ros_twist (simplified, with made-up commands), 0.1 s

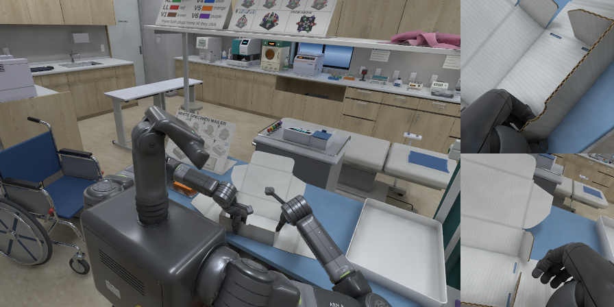R 467 -130 127, 7 34 -94, 100 -7 5, 50, tips 15 14 124, 21 79 125, 4 79 125, -13 80 122, -28 82 110. L 432 41 18, -20 -1 -98, -98 8 20, 0, tips 16 -42 122, 20 -56 124, 4 -54 123, -12 -52 119, -28 -56 109. Base. Camera -287 -373 788, 75 48 -45, 56 -83 4

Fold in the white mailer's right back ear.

right_twist: {linear: {x: 0.000, y: 0.000, z: 0.000}, angular: {x: 0.00, y: 0.00, z: 0.00}}
right_gripper: {position: 0.050}
right_thumb: {thumb_x: 0.000, thumb_y: 0.000, thumb_z: 0.000}
right_index: {index_x: 0.000, index_y: 0.000, index_z: 0.000}
right_middle: {middle_x: 0.000, middle_y: 0.000, middle_z: 0.000}
right_ring: {ring_x: 0.000, ring_y: 0.000, ring_z: 0.000}
right_little: {little_x: 0.000, little_y: 0.000, little_z: 0.000}
left_twist: {linear: {x: 0.000, y: 0.000, z: 0.000}, angular: {x: 0.00, y: 0.00, z: 0.00}}
left_gripper: {position: 0.000}
left_thumb: {thumb_x: 0.000, thumb_y: 0.000, thumb_z: 0.000}
left_index: {index_x: 0.000, index_y: 0.000, index_z: 0.000}
left_middle: {middle_x: 0.000, middle_y: 0.000, middle_z: 0.000}
left_ring: {ring_x: 0.000, ring_y: 0.000, ring_z: 0.000}
left_little: {little_x: 0.000, little_y: 0.000, little_z: 0.000}
cmd_vel: {linear: {x: 0.000, y: 0.000}, angular: {z: 0.00}}
